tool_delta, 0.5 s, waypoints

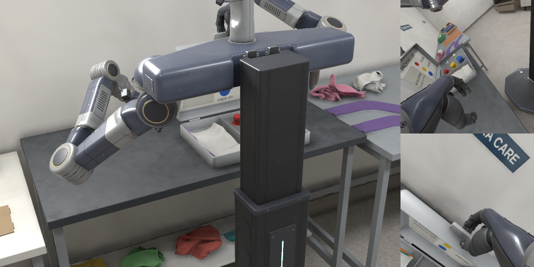R 73 547 1898, -7 99 13, -49 -15 86, 15, tips 15 32 125, 24 62 125, 6 62 126, -10 40 66, -21 39 59. L -188 731 1491, 1 100 0, -90 1 -43, 45, tips 15 -17 124, 24 -77 126, 6 -77 125, -10 -41 66, -22 -39 59. Base. Camera 924, -2 45 89, 100 3 0

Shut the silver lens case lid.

R504442500491501494499t500501500i500499500m500500500r500500500l500500500 L500500500500500500501t500500500i500501500m500500500r500500500l501500500 B500500500
